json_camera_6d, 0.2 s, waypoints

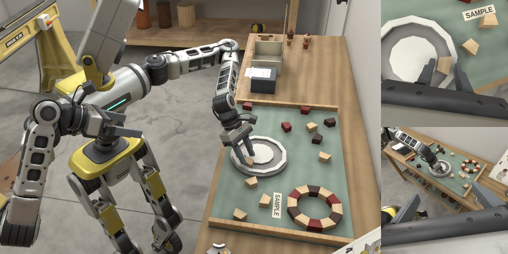R -162 -5 920, 81 15 56, 49 35 -80, 110. L 197 103 1224, 42 87 26, -69 49 -53, 40. Base. Camera 925, -7 -78 -63
{"right": {"position": [-0.162, -0.005, 0.920], "rotation": [0.317, -0.924, -0.214, 0.486, 0.352, -0.800], "gripper": 0.110}, "left": {"position": [0.197, 0.103, 1.224], "rotation": [0.591, -0.047, -0.805, -0.689, 0.491, -0.534], "gripper": 0.040}, "base": [0.000, 0.000, 0.000]}

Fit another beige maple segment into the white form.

{"right": {"position": [-0.162, -0.005, 0.920], "rotation": [0.317, -0.924, -0.214, 0.486, 0.352, -0.800], "gripper": 0.110}, "left": {"position": [0.189, 0.092, 1.205], "rotation": [0.596, -0.051, -0.801, -0.679, 0.501, -0.537], "gripper": 0.040}, "base": [0.000, 0.000, 0.000]}
